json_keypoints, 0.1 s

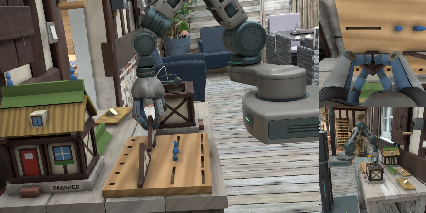R 467 -39 98, 1 0 -100, 72 69 1, 17, tips 0 -17 156, 18 0 156, 0 18 156, -18 0 156. Base. Camera 315 1115 460, 10 -96 -25, -99 -8 -10
{"arm": {"points": [466.1, -38.6, 218.1, 454.1, -51.5, 98.0, 480.6, -26.3, 98.2], "thumb": [0.0, -17.4, 156.1], "index": [17.7, 0.0, 156.1], "middle": [0.0, 18.2, 156.4], "ring": [-18.3, 0.0, 156.4]}, "base": [0.0, 0.0, 0.000]}

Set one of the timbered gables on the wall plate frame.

{"arm": {"points": [466.2, -38.6, 232.0, 459.3, -46.5, 111.9, 475.3, -31.3, 112.1], "thumb": [0.0, -4.7, 149.3], "index": [-1.8, 0.0, 145.2], "middle": [0.0, -1.7, 145.3], "ring": [1.4, 0.0, 145.4]}, "base": [0.0, 0.0, -0.001]}
